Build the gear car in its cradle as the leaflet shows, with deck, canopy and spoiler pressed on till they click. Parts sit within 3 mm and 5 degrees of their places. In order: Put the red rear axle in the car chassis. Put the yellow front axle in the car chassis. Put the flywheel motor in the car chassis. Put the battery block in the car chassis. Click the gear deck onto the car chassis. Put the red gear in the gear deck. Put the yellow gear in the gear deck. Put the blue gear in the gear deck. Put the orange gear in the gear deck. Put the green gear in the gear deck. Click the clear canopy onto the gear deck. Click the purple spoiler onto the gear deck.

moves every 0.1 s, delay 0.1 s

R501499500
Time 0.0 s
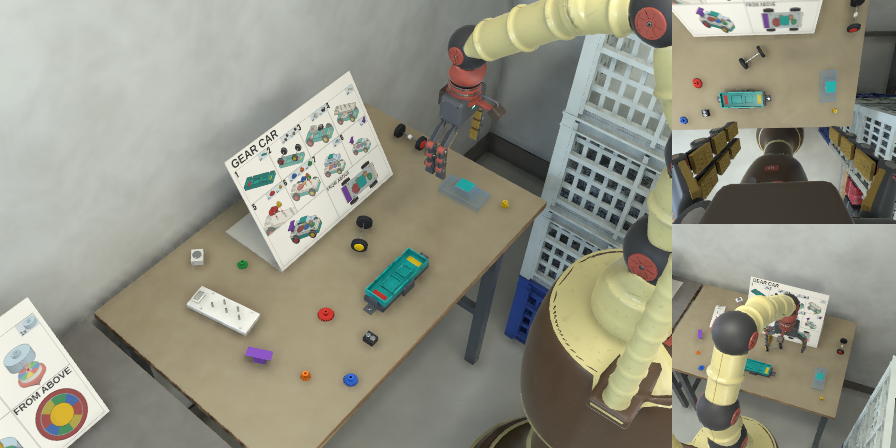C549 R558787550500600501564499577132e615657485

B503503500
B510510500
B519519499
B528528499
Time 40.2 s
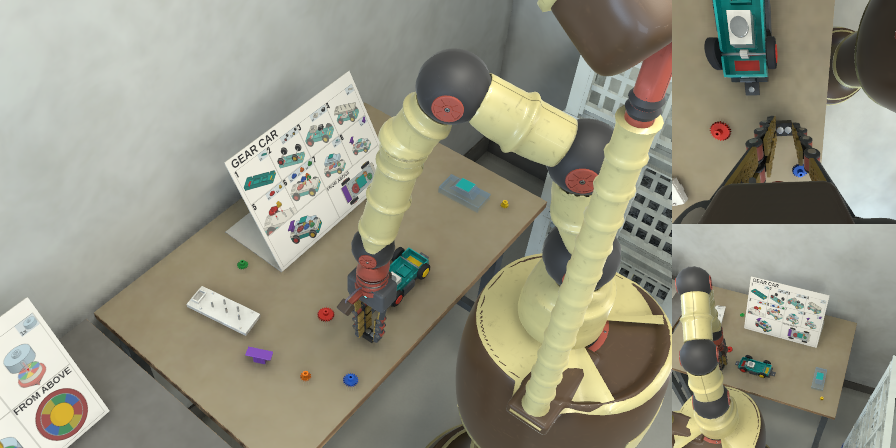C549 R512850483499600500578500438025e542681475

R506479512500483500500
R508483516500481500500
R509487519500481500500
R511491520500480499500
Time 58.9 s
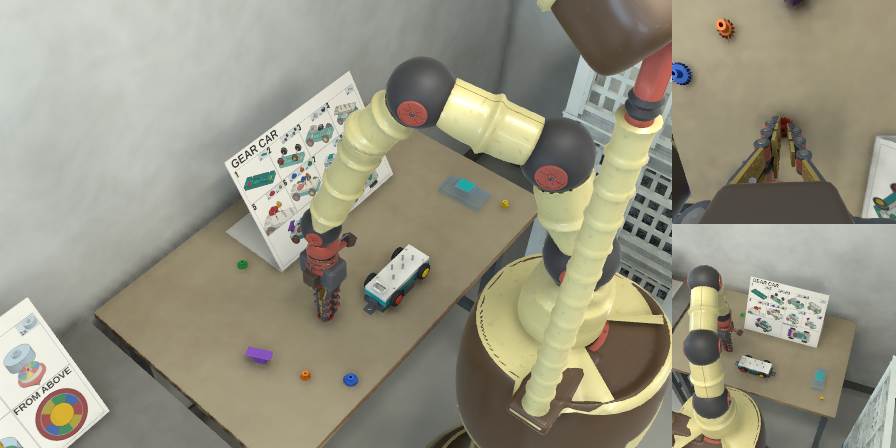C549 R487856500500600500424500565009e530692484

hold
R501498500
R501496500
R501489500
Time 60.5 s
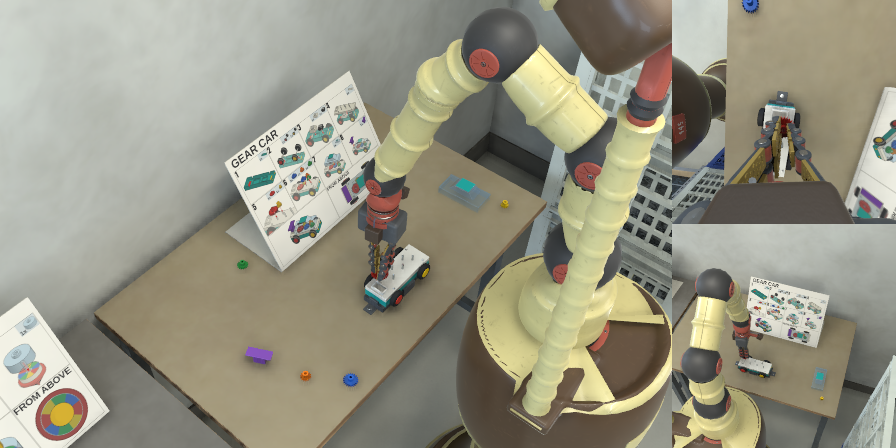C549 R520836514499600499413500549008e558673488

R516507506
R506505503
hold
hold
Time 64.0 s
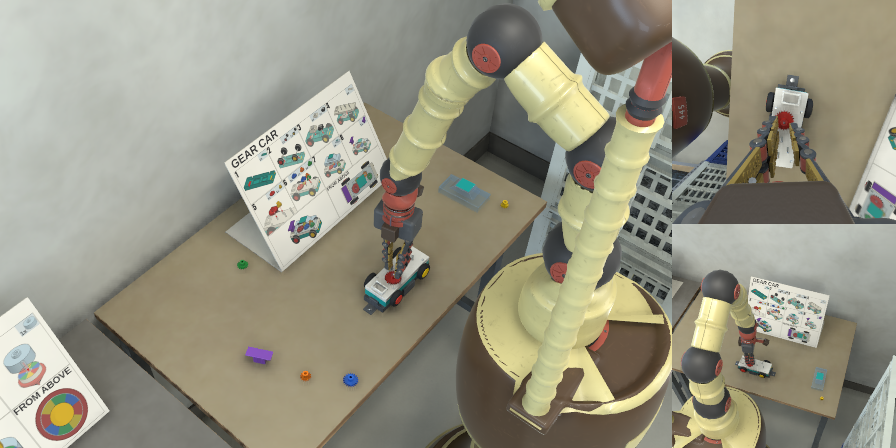C549 R528838519500600500413500550017e561674491

R541497537500519500500
R542499538500520500500
R542499537501520499500
R542499536501520499500
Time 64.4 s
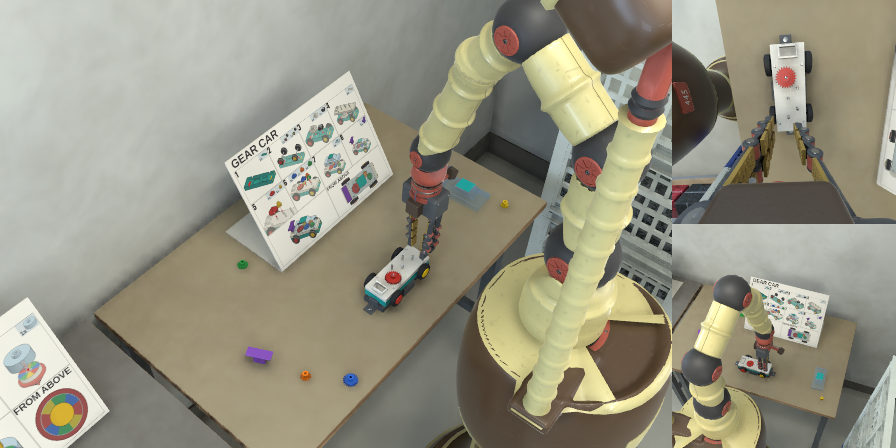C549 R543836533499600499429500570033e571672498

R542499536501520499500
R542499537500520499500
R542499538500520499500
R541499538501520499500
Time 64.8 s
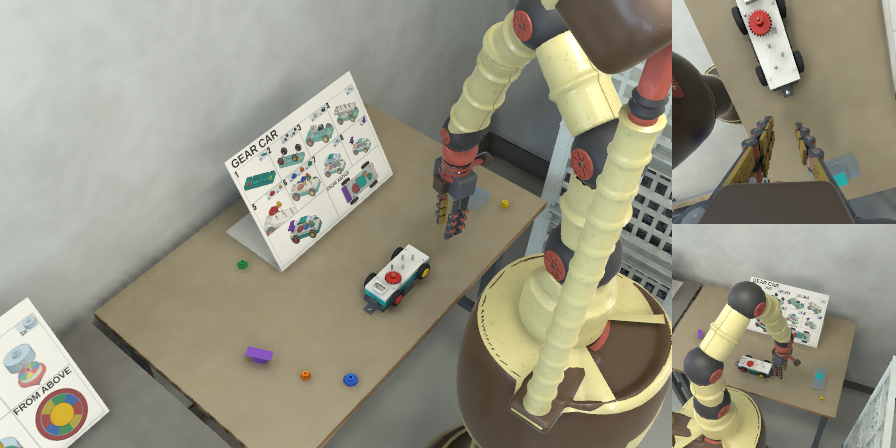C549 R560836547498600499451500587032e580673506

R541499537501520498500
R542499536501520498500
R542500537501520499500
R541501537501520499500
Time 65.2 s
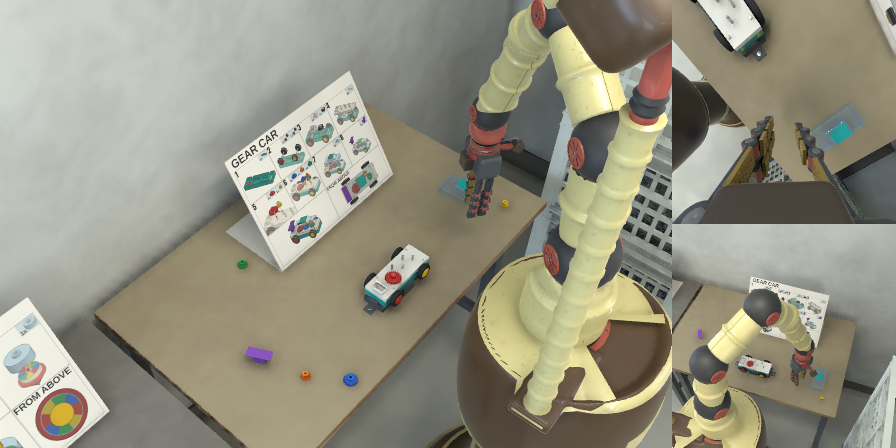C549 R577836562499600499477500597032e589675514

R541503536500519499500
R538508534500519499500
R534513530501517499500
R523515520501513498500
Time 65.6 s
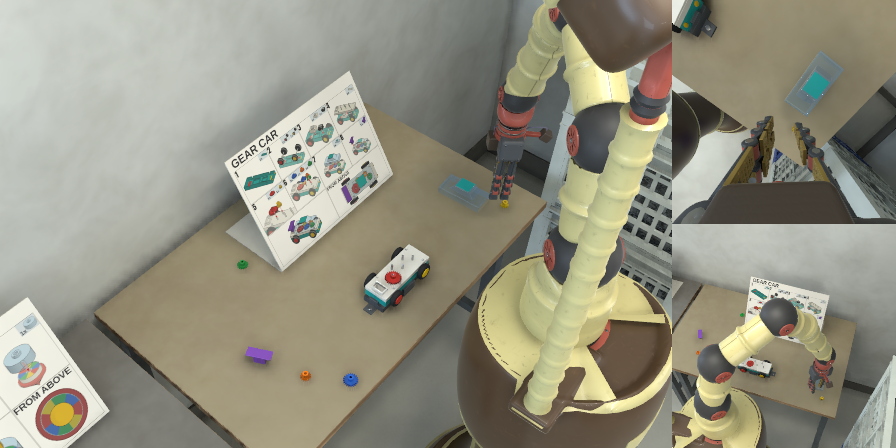C549 R594838577498600499504501600032e598680523

R513514510501508498500
R504509502501504499500
hold
hold
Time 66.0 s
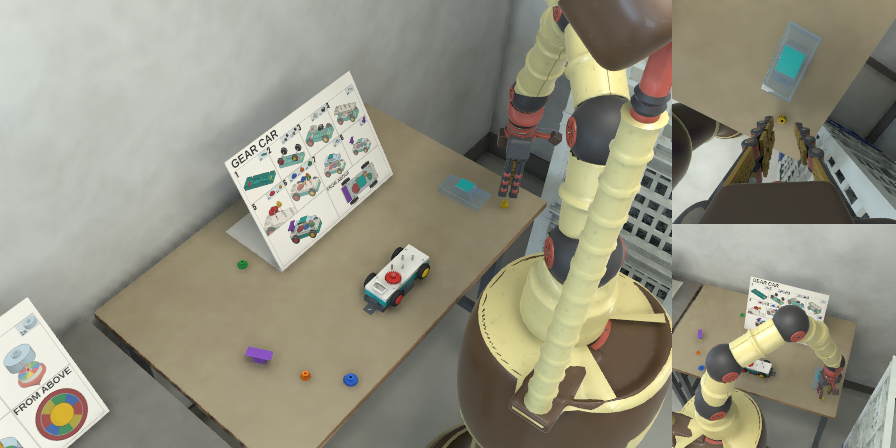C549 R600844583499600499517501599032e601685529

R501498499
hold
hold
R499498499
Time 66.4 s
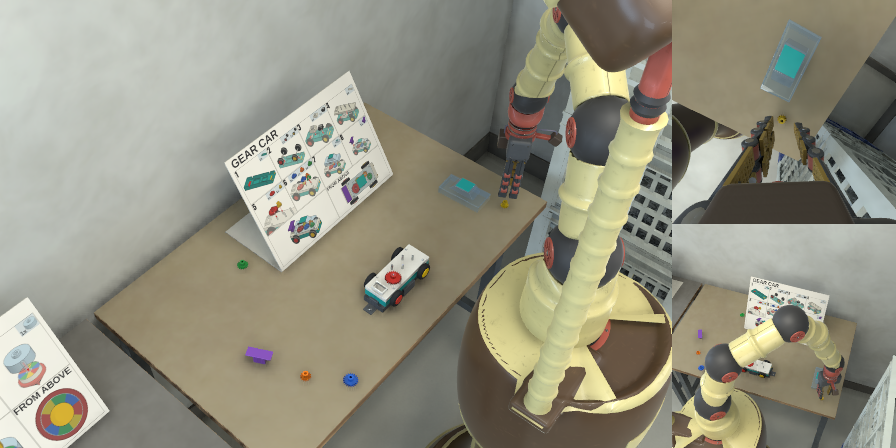C549 R601844583500600500517500599032e601685529

R498498498
hold
R500498498
hold
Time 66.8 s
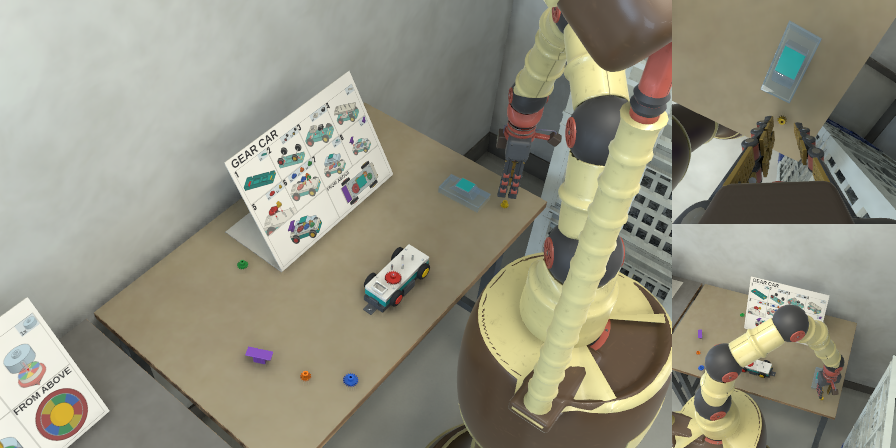C549 R600844583500600500517500599032e600685529

hold
R501507497
R502516496
R502521496
R501519499
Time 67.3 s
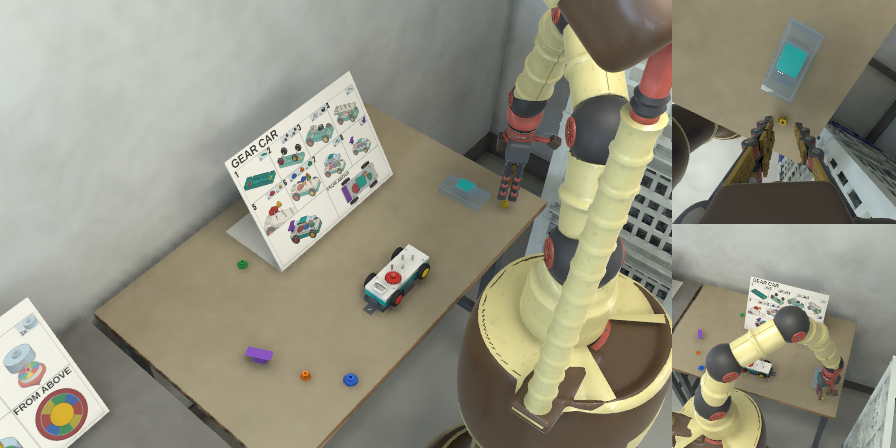C549 R600847582500600500517500599032e601687530

R500515499
R500511499
R500506498
hold
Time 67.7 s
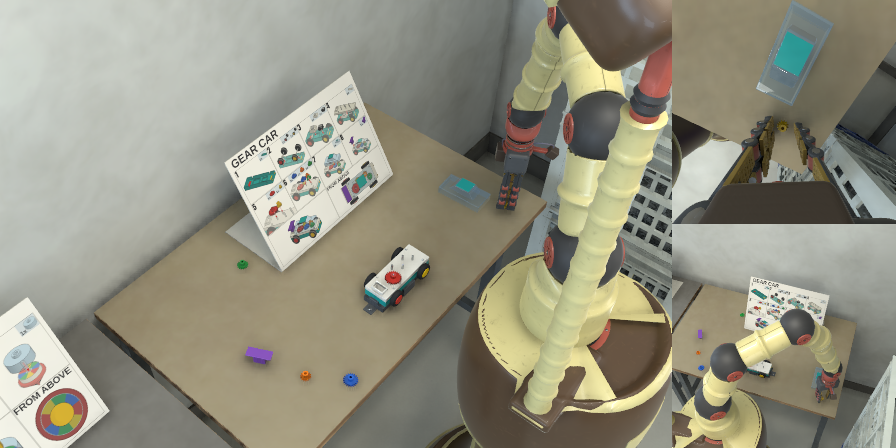C549 R601854582500600500517500599032e601692534

hold
R500498499500500500468
hold
hold
hold
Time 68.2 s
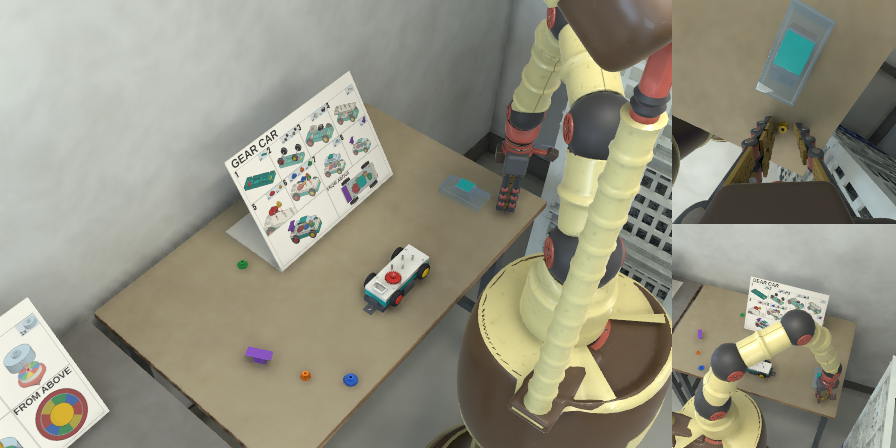C549 R601855582500600500517500599032e601693535

hold
hold
hold
hold
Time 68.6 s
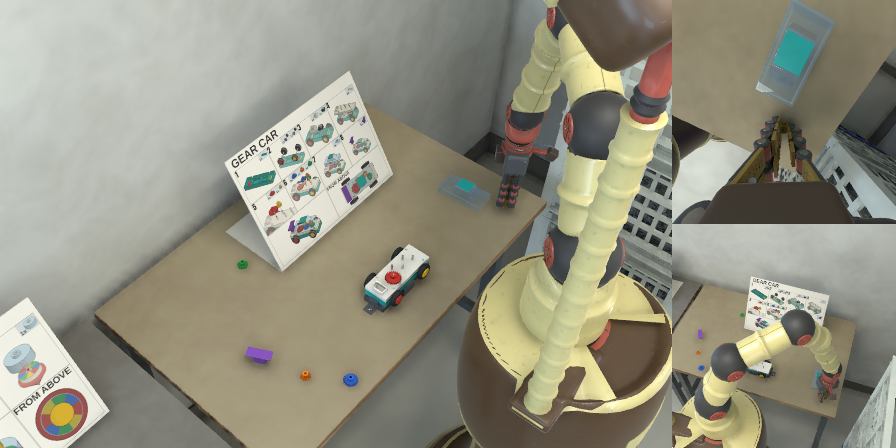C549 R601855582500600500517500599009e601693535

hold
hold
R500497498
R500489498
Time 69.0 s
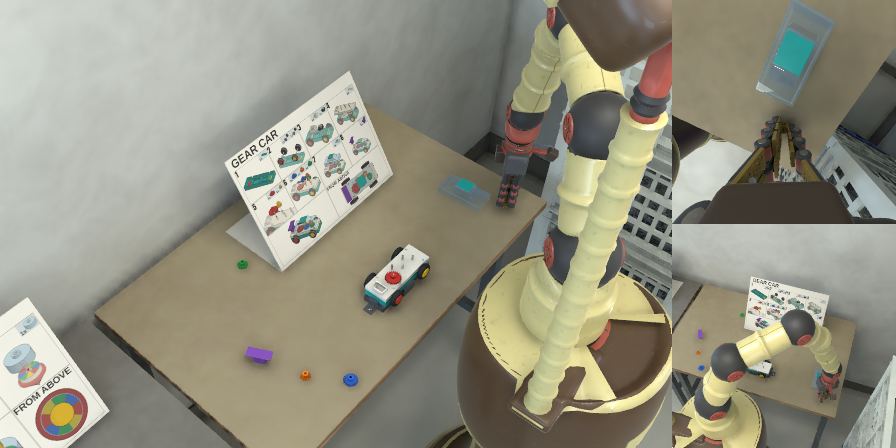C549 R601855582500600500517500599008e601693535

R500480498
R496467496
R490459491500501500500
R478460483
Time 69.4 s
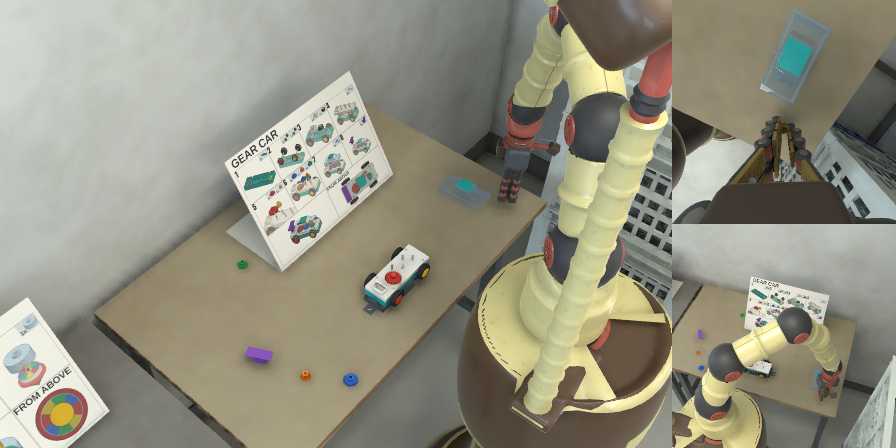C549 R600849581500600500517500599008e600688530

R468469474500502500500
R460481467499502500500
R457490464499502500500
R456497463
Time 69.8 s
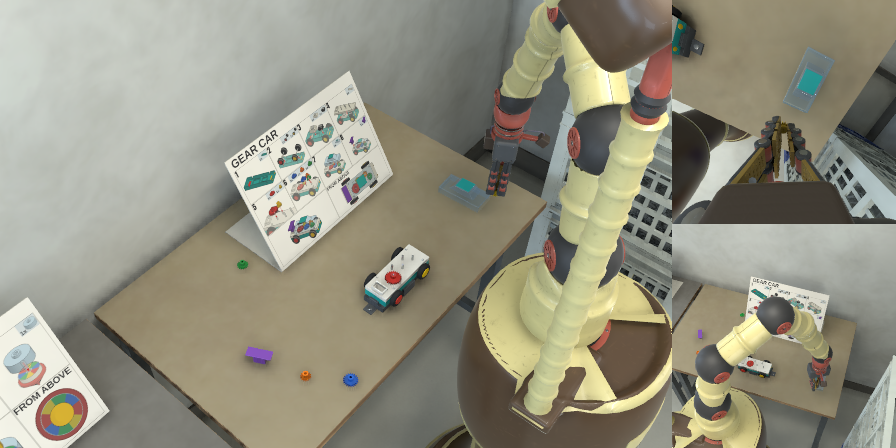C549 R588836573500600501519499598008e594677518

R456499463499502501500
R456499463
R456499462500502501500
R455499462500502501500
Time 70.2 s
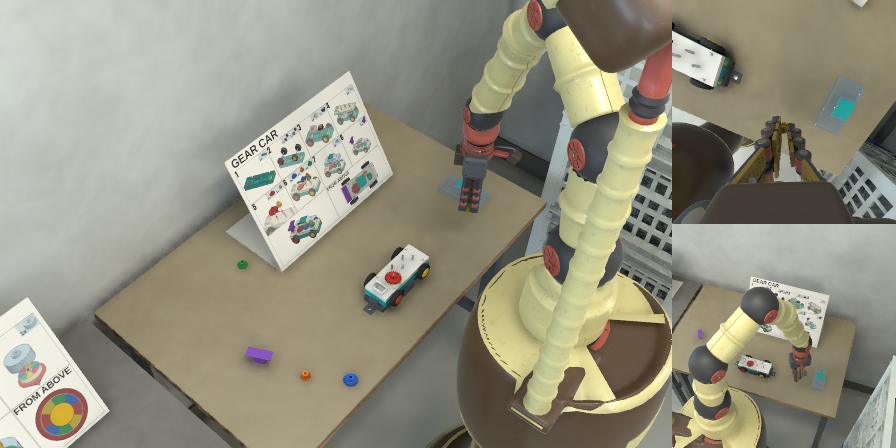C549 R572835560501600500522500598008e585674510

R455499463499502501500
R456499463499502501500
R456500464499502501500
R456500463
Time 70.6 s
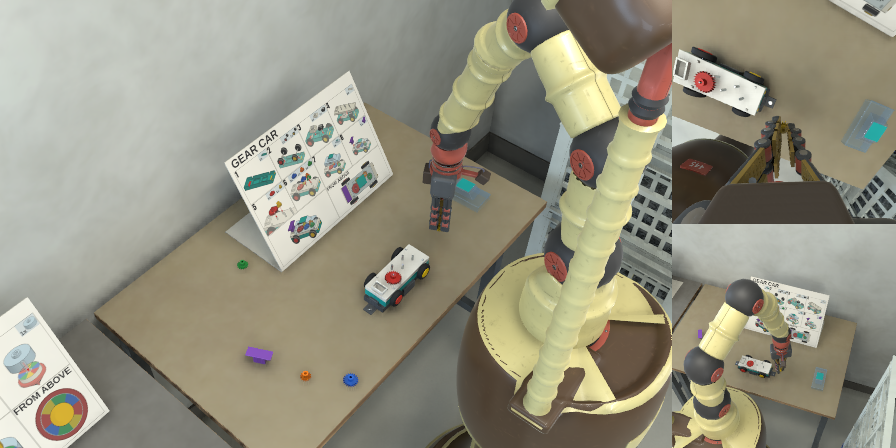C549 R554835546501600501524499597008e575673503

R456500463499502502500
R458501465
R462502469499502501500
R473505478
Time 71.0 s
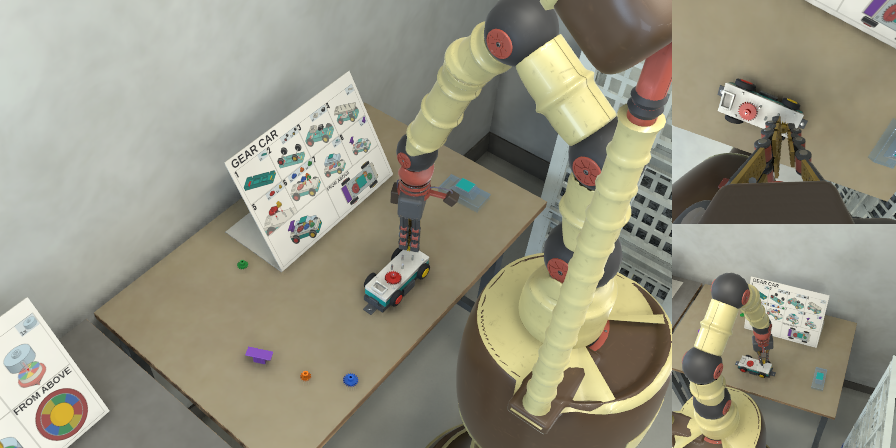C549 R536836532501600501527499596008e566673496

R484508487
R494506494
hold
hold
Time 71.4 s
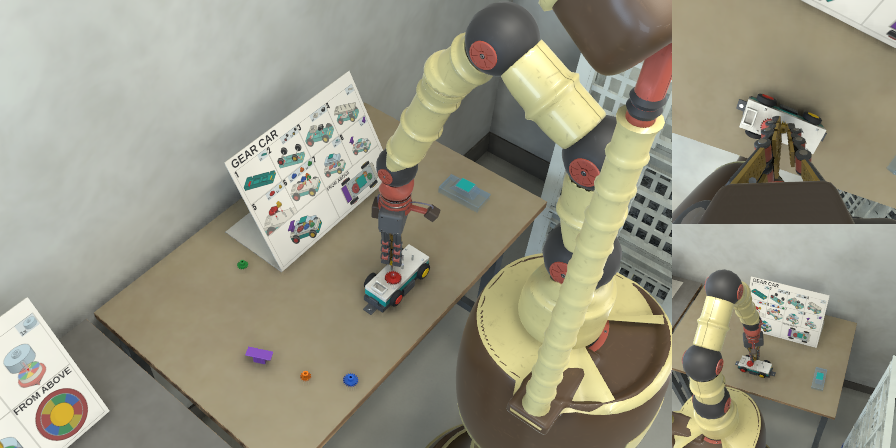C549 R525838524501600500528500596008e560675494

hold
R501502500
R501505501
R501506501
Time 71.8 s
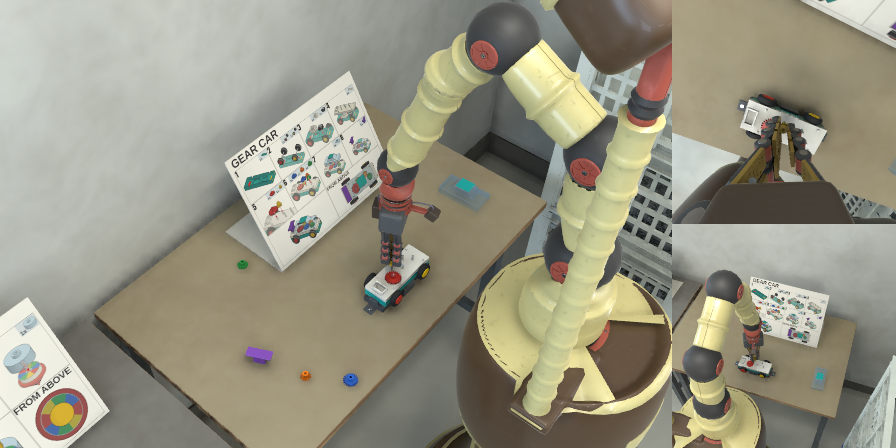C549 R525839524500600500528500596008e560675494

R501506500
R502506500
R501506500
R501504500500495501500
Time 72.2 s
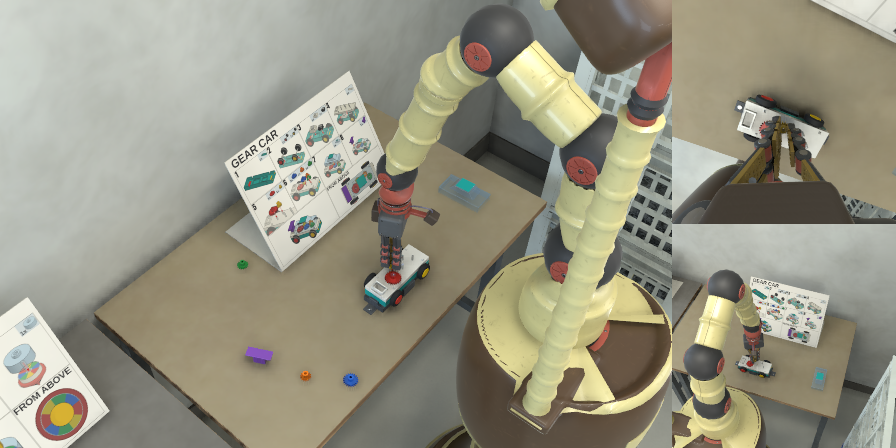C549 R525842524500600500528500596008e558677496

R501502500500489501500
R501503500500485501500
R501504500500484500500
R501503500500484500500
